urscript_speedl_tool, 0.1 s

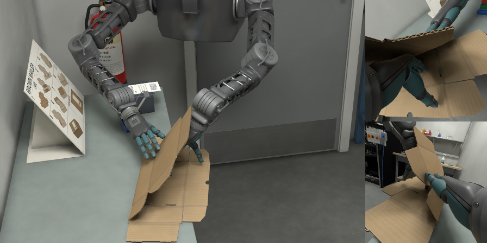R -140 1060 1617, 47 85 -24, 14 -34 -93, 32, tips 56 104 74, 27 147 92, 4 154 102, -18 145 97. L -51 1053 1525, 12 99 2, 96 -12 25, 92, tips 15 7 124, 21 -101 125, 4 -100 125, -12 -101 121. Base. Camera 1897, -3 51 86, 100 5 0

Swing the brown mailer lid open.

speedl(in_tool([0.000, 0.000, 0.000, 0.00, 0.00, 0.00]), a=5) # right
rq_move(179) # right
set_thumb([-0.009, 0.000, -0.001]) # right
set_index([0.000, -0.008, 0.014]) # right
set_middle([0.000, 0.000, 0.000]) # right
set_ring([0.000, 0.000, 0.000]) # right
speedl(in_tool([0.000, 0.000, 0.000, 0.00, 0.00, 0.00]), a=5) # left
rq_move(2) # left
set_thumb([0.000, 0.000, 0.000]) # left
set_index([0.000, 0.000, 0.000]) # left
set_middle([-0.003, -0.009, -0.007]) # left
set_ring([0.000, 0.000, 0.000]) # left
set_base([0.000, 0.000, 0.00])
